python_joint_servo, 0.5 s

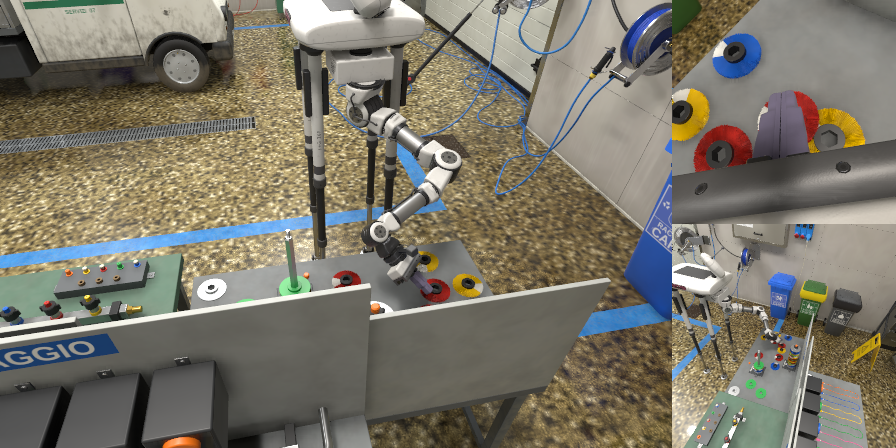R joints -39 76 100 98 -26 -99 73, 853 30 144, 53 58 -62, 73 -68 -1, 0. Torso joints 668. Base. Camera 1588 -380 1079, -75 15 -65, 21 98 -2
arm.servo_j([-0.688, 1.333, 1.741, 1.710, -0.451, -1.735, 1.274])
arm.gripper.move(0.000)
torso.move(0.668)
base.move(0.000, 0.000, 0.000)

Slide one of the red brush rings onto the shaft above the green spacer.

arm.servo_j([-0.573, 1.227, 1.736, 1.498, -0.427, -1.809, 1.137])
arm.gripper.move(0.072)
